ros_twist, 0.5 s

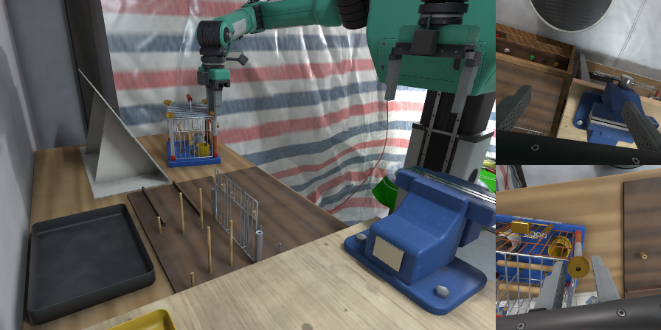R 434 -439 169, 0 0 -100, 5 100 0, 32. L 323 100 283, 0 0 -100, 0 100 0, 110. Base. Camera 911 373 387, -55 -74 -39, -81 59 2

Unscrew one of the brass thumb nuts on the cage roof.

right_twist: {linear: {x: -0.001, y: 0.001, z: 0.000}, angular: {x: 0.00, y: 0.01, z: -2.25}}
right_gripper: {position: 0.032}
left_twist: {linear: {x: 0.000, y: 0.000, z: 0.000}, angular: {x: 0.00, y: 0.00, z: 0.00}}
left_gripper: {position: 0.110}
cmd_vel: {linear: {x: 0.000, y: 0.000}, angular: {z: 0.000}}
